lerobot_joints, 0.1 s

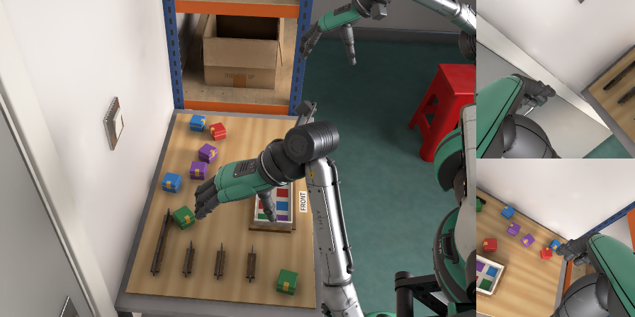R joints 14 125 35 96 118 -83 24, 454 -327 421, 0 0 -100, 100 0 0, 96, tips 15 -12 123, 21 106 124, 4 106 125, -13 107 122, -28 104 102. L joints 115 32 -47 83 64 -114 37, 556 178 407, 0 0 -100, -100 0 0, 96, tips 15 12 123, 21 -106 124, 4 -106 125, -13 -107 122, -28 -104 102. Torso joints 180. Base. Camera 443 669 1016, 16 -70 -70, -97 -24 1
{"right_j1.pos": 14.4, "right_j2.pos": 124.8, "right_j3.pos": 34.7, "right_j4.pos": 95.7, "right_j5.pos": 117.7, "right_j6.pos": -82.8, "right_j7.pos": 24.1, "right_grip.pos": 100, "right_thumb_x.pos": 14.9, "right_thumb_y.pos": -12.0, "right_thumb_z.pos": 123.1, "right_index_x.pos": 21.1, "right_index_y.pos": 105.6, "right_index_z.pos": 124.2, "right_middle_x.pos": 3.9, "right_middle_y.pos": 106.3, "right_middle_z.pos": 125.3, "right_ring_x.pos": -12.6, "right_ring_y.pos": 106.7, "right_ring_z.pos": 121.6, "right_little_x.pos": -28.2, "right_little_y.pos": 104.4, "right_little_z.pos": 102.2, "left_j1.pos": 114.7, "left_j2.pos": 32.0, "left_j3.pos": -47.5, "left_j4.pos": 82.6, "left_j5.pos": 63.9, "left_j6.pos": -113.9, "left_j7.pos": 37.3, "left_grip.pos": 100, "left_thumb_x.pos": 15.1, "left_thumb_y.pos": 12.0, "left_thumb_z.pos": 123.1, "left_index_x.pos": 21.1, "left_index_y.pos": -105.7, "left_index_z.pos": 124.2, "left_middle_x.pos": 4.0, "left_middle_y.pos": -106.2, "left_middle_z.pos": 125.3, "left_ring_x.pos": -12.5, "left_ring_y.pos": -106.9, "left_ring_z.pos": 121.5, "left_little_x.pos": -28.1, "left_little_y.pos": -104.4, "left_little_z.pos": 102.2, "t1.pos": 180.1, "forward.pos": 0.0, "left.pos": 0.0, "turn_left.pos": 0.0}

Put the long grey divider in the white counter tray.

{"right_j1.pos": 14.1, "right_j2.pos": 124.7, "right_j3.pos": 34.6, "right_j4.pos": 95.3, "right_j5.pos": 117.7, "right_j6.pos": -82.7, "right_j7.pos": 23.6, "right_grip.pos": 100, "right_thumb_x.pos": 14.9, "right_thumb_y.pos": -12.0, "right_thumb_z.pos": 123.1, "right_index_x.pos": 21.1, "right_index_y.pos": 105.6, "right_index_z.pos": 124.3, "right_middle_x.pos": 3.9, "right_middle_y.pos": 106.3, "right_middle_z.pos": 125.3, "right_ring_x.pos": -12.6, "right_ring_y.pos": 106.7, "right_ring_z.pos": 121.6, "right_little_x.pos": -28.2, "right_little_y.pos": 104.3, "right_little_z.pos": 102.2, "left_j1.pos": 114.9, "left_j2.pos": 31.4, "left_j3.pos": -47.8, "left_j4.pos": 81.9, "left_j5.pos": 63.7, "left_j6.pos": -113.7, "left_j7.pos": 37.2, "left_grip.pos": 100, "left_thumb_x.pos": 15.1, "left_thumb_y.pos": 12.0, "left_thumb_z.pos": 123.1, "left_index_x.pos": 21.1, "left_index_y.pos": -105.7, "left_index_z.pos": 124.2, "left_middle_x.pos": 4.0, "left_middle_y.pos": -106.2, "left_middle_z.pos": 125.3, "left_ring_x.pos": -12.5, "left_ring_y.pos": -106.9, "left_ring_z.pos": 121.5, "left_little_x.pos": -28.1, "left_little_y.pos": -104.4, "left_little_z.pos": 102.2, "t1.pos": 180.2, "forward.pos": 3.0, "left.pos": -3.4, "turn_left.pos": 0.0}
